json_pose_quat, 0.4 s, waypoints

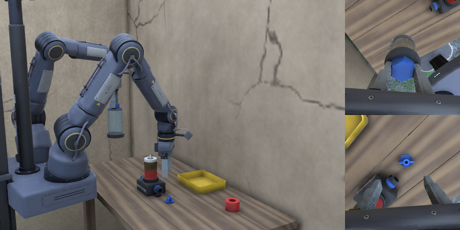R 398 -303 125, 0 0 -100, -76 -65 0, 76. L 412 80 341, 0 0 -100, -72 -70 0, 37. Base. Camera -491 -1358 589, 65 74 -18, 75 -66 -1
{"right": {"position": [0.398, -0.303, 0.125], "rotation": [0.002, -0.908, 0.418, -0.001], "gripper": 0.076}, "left": {"position": [0.412, 0.080, 0.341], "rotation": [0.002, 0.921, -0.390, 0.000], "gripper": 0.037}, "base": [0.000, 0.000, 0.000]}

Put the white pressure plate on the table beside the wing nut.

{"right": {"position": [0.406, -0.226, 0.182], "rotation": [0.002, -0.908, 0.419, 0.001]}, "left": {"gripper": 0.027}}
